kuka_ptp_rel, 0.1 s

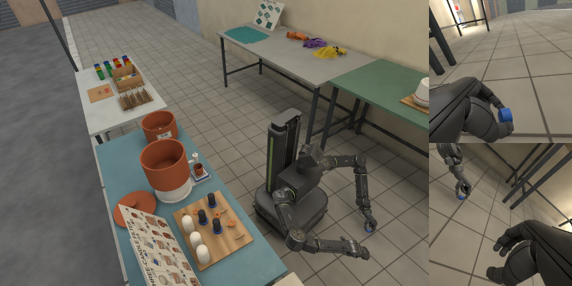R joints 105 40 -111 94 113 -42 -19, 553 -90 316, 0 0 -100, 45 89 0, 24, tips 13 21 105, 20 57 105, 5 58 105, -9 34 55, -19 34 49. L joints 61 68 -103 106 3 -23 121, 489 259 96, 14 -48 -87, -97 -23 -3, 9, tips 13 -24 104, 13 -55 105, 6 -37 55, -9 -36 48, -18 -35 44. Torso joints 30. Base. Camera 655 -1020 1858, -63 41 -66, 62 78 -11

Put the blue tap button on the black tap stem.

R: GRIP(23.6)
L: PTP_REL {A1 4.52, A2 0.32, A3 -2.78, A4 1.58, A5 4.80, A6 -3.09, A7 -5.89}
L: GRIP(0.0)
